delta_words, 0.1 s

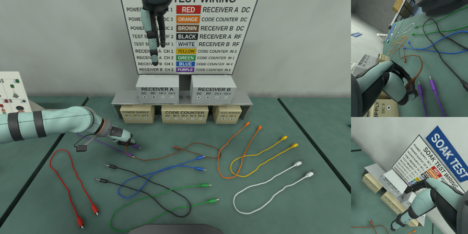R -41 121 314, 0 100 0, 0 0 100, 81, tips 13 -10 103, 18 89 104, 3 90 105. L -194 482 293, 0 99 17, -100 0 0, 2, tips 15 -28 90, 16 -47 92, 6 -38 52. Base. Head 0 39. Camera 553, 0 73 68, 100 0 0

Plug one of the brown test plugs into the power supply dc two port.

R left 2 tipaway 0 L left 1 down 2 away 19 tipaway 0 close 2t503480487i504519485m500500500
